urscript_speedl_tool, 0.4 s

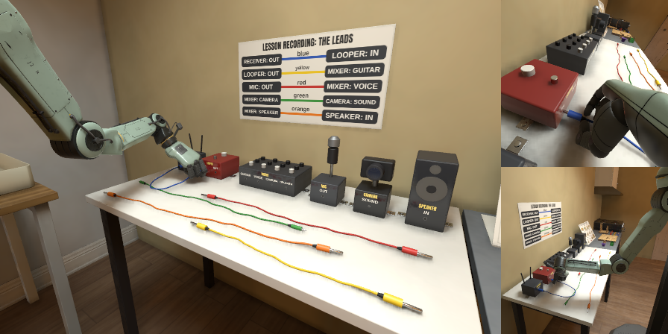R -226 356 1035, 15 93 35, 81 9 -58, 3, tips 22 41 128, 24 74 130, 8 52 83, -13 49 73. Base. Camera 375, 0 30 96, 100 1 0

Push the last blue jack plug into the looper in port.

speedl(in_tool([-0.003, 0.000, 0.000, 0.00, 0.00, 0.00]), a=5)
rq_move(255)
set_thumb([0.000, 0.000, 0.000])
set_index([0.002, -0.022, 0.000])
set_middle([0.000, 0.000, 0.000])
set_ring([0.000, 0.000, 0.000])
set_base([0.000, 0.000, 0.000])
